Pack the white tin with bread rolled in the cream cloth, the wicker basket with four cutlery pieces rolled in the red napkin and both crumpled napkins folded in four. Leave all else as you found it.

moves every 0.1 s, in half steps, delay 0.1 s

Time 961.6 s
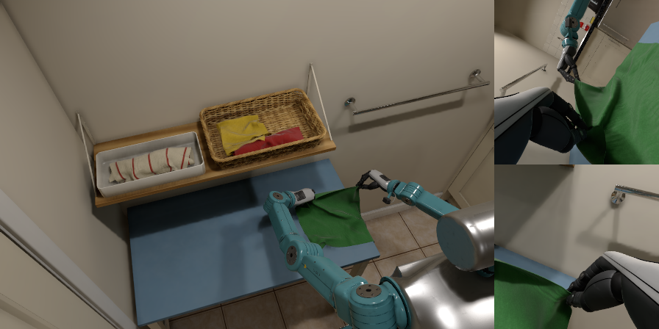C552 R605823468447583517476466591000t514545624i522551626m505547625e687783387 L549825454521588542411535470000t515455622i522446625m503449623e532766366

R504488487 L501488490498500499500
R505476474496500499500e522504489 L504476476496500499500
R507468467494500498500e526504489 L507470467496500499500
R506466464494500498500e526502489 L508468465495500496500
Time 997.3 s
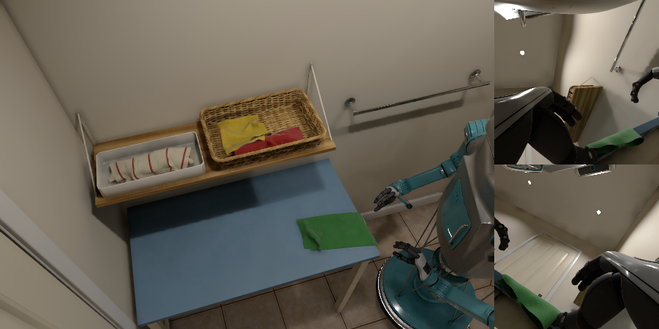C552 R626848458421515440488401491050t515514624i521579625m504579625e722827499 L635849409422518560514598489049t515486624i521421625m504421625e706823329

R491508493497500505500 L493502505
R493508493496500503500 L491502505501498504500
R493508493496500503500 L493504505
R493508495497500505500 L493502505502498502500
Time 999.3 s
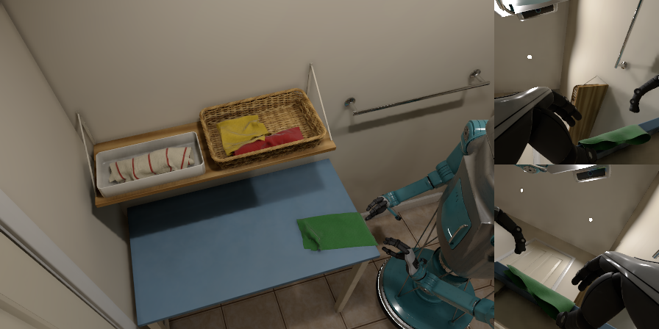C552 R617853451421503439497400499049t515515624i521579625m504579625e707832489 L626850414418510556509599494049t515486624i521421625m504421625e700828338

R491500493 L490500503
R491502493 L490500503
R491500493 L490500503
R491500493 L492500503
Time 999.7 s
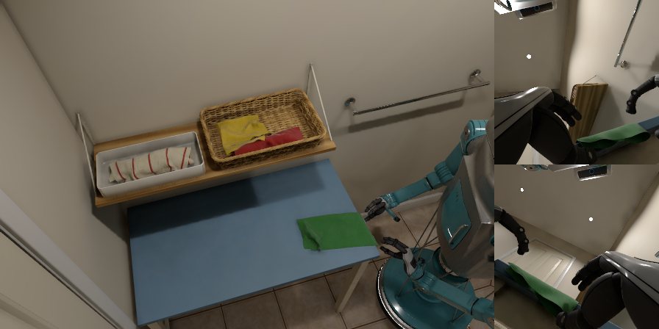C552 R615853450421503439497400498049t515515624i521579625m504579625e705832488 L624850415418510556509599494049t515486624i521421625m504421625e699829339

R491500493 L492500503
R491502493 L492500501
R491500493 L492500501
R491500491 L492500503
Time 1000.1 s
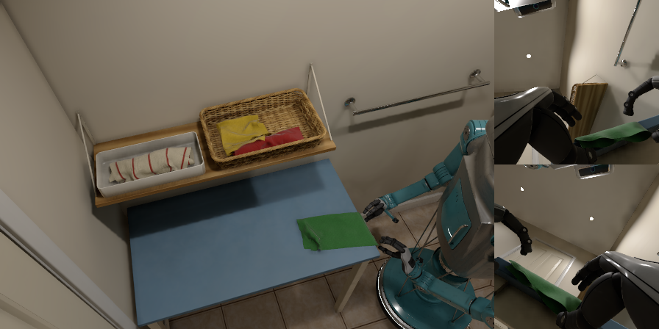C552 R614853448421503439497400498049t515515624i521579625m504579625e703832487 L623850415418510556509599494049t515486624i521421625m504421625e698829340

R491500491 L490500503
R491500493 L490500501
R491500493 L492500501
R491500493 L492500503
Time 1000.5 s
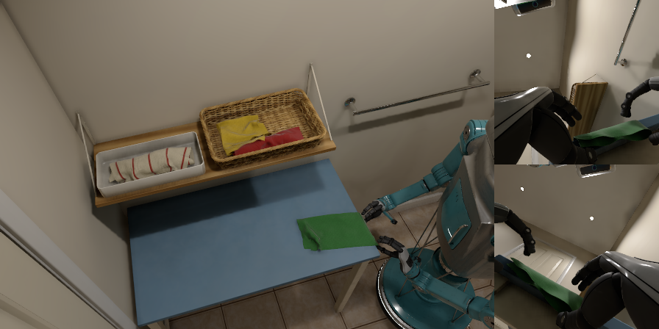C552 R612853447421503439497400498049t515515624i521579625m504579625e701832486 L621850415418510556508599494049t515486624i521421625m504421625e697829340

R489500494 L492500503
R489500494 L492500501
R491500493 L492500501
R491500493 L490500503
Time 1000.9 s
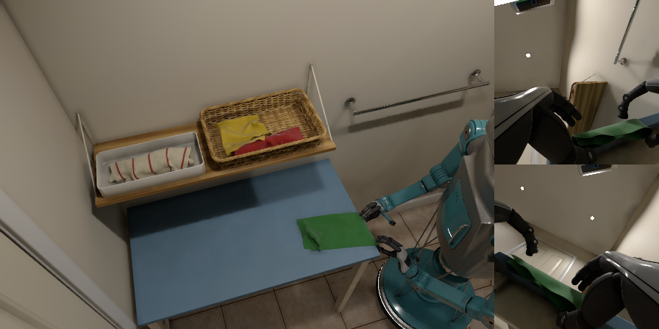C552 R609853445421503439497400498049t515515624i521579625m504579625e699832485 L619850416418510556509599494049t515486624i521421625m504421625e696830341

R489500494 L490500503
R489500494 L492500503
R491498493 L492500503
R491498495 L492498503
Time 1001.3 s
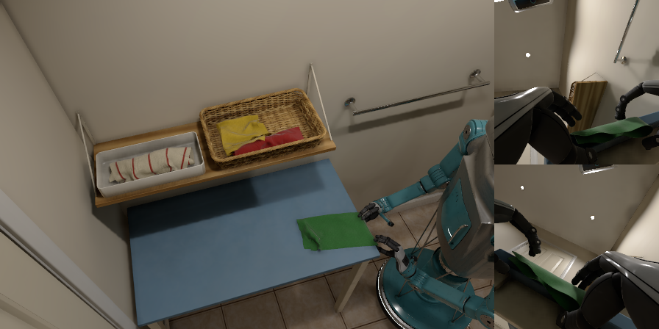C552 R607853444421503439497400498049t515515624i521579625m504579625e697832484 L617850417418510556509599494049t515486624i521421625m504421625e694830342

R491496495 L492498501
R495496497 L496498501
R498494498 L498498500
R500492502 L500496500
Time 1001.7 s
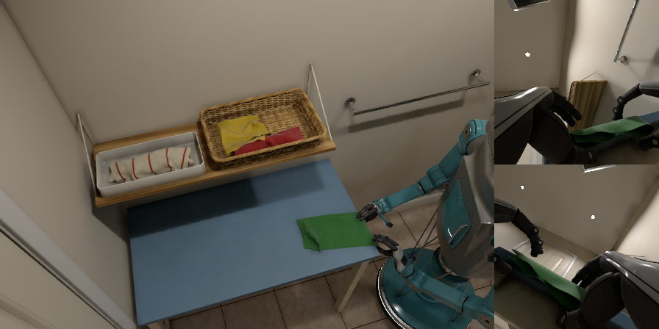C552 R606852443421503439497400498049t515515624i521579625m504579625e696832484 L616849417418510556509599494049t515486624i521421625m504421625e694830342

R502492502 L502496500
R502492502 L502496500
R502492500 L502496500
hold
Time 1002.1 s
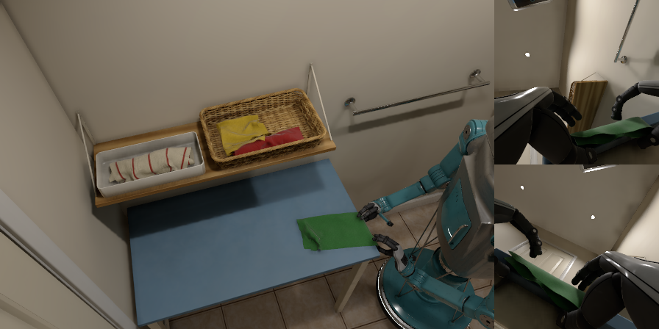C552 R606851443421504439497400498049t515515624i521579625m504579625e698832485 L616849417418510556509599494049t515486624i521421625m504421625e694830342

R500498500
L500500500
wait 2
R502500500 L500498500
R504498501 L500496500
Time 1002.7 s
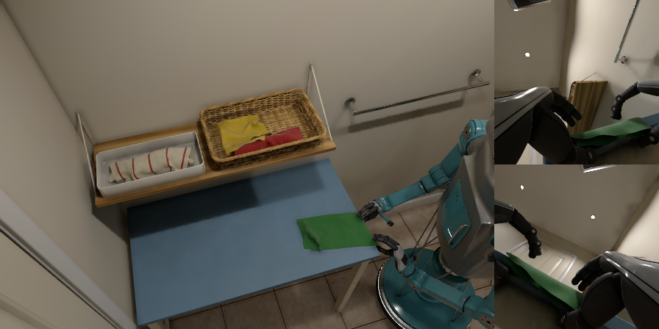C552 R606850443421503439497400498049t515515624i521579625m504579625e698832485 L616848417418510556509599494049t515486624i521421625m504421625e694830341

R507496503 L500496500
R507496503 L502496502
R507498503502500502500 L502494502
R509498505 L502494502
